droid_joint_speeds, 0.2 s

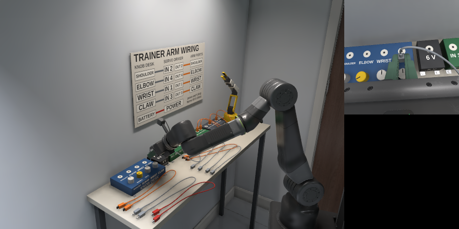R joints -27 29 85 -52 42 78, 677 136 910, 71 -23 -67, -31 -95 0, 11. Torso joints 220. Base. Camera 247 1079 1463, 32 -89 -34, -94 -33 -1

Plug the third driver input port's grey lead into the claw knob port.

[0.14, 0.23, -0.19, -0.01, -0.13, -0.06, 1.00, 0.000, 0.000, 0.000, 0.00]
